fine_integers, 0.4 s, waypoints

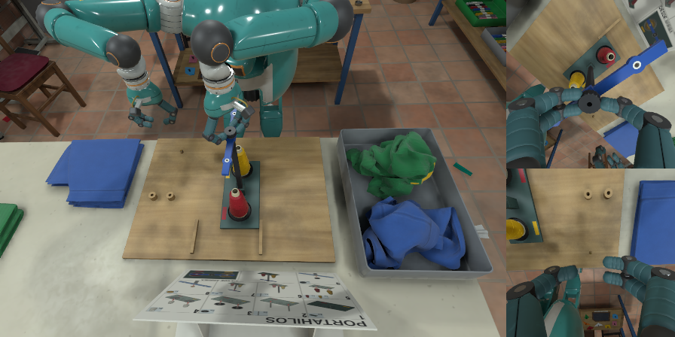R 407 -238 1040, 1 0 -100, 2 -100 0, 32, tips 0 -26 130, 12 24 131, -12 24 131. L 526 -2 1126, 0 0 -100, 74 -67 0, 21, tips 0 20 129, 12 -19 131, -12 -18 130. Base. Camera 960 103 1622, -56 -8 -83, -4 100 -6
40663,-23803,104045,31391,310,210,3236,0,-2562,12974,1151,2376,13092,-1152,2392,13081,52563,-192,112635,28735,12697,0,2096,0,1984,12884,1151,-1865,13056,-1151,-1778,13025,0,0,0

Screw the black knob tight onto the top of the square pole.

40660,-23800,104051,31390,310,206,3238,0,-2555,12976,1151,2331,13071,-1152,2430,13073,52577,-213,112568,31465,-372,-46,596,0,1208,12513,1151,-1103,12738,-1151,-1122,12721,2,-5,0
